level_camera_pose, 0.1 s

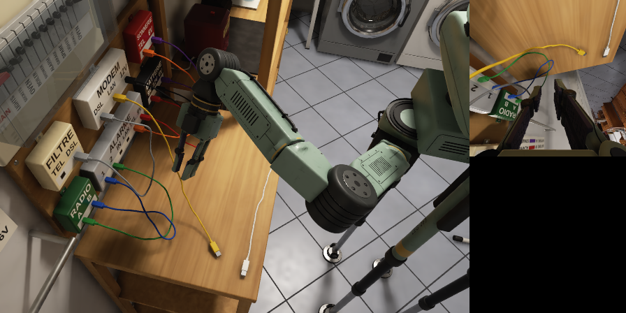R -81 663 470, -30 82 -49, 85 0 -52, 23. Base. Camera 873, 5 79 61, 100 -6 0
R480666367470582451585500448023 B500500500

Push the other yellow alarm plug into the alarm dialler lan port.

R485675361485582444597500475023
